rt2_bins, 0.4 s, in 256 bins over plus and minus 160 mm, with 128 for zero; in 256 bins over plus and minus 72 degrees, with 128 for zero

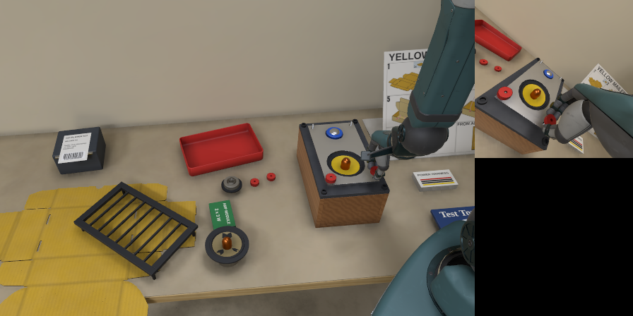R 328 -302 159, 0 0 -100, 63 -77 1, 16, tips 14 32 124, 23 63 125, 6 63 125. Base. Camera 110 386 839, 49 -53 -69, -75 -66 -3

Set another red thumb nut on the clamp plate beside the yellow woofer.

0 128 128 125 128 128 128 251 128 128 128 128 127 127 129 128 129 128 128 128
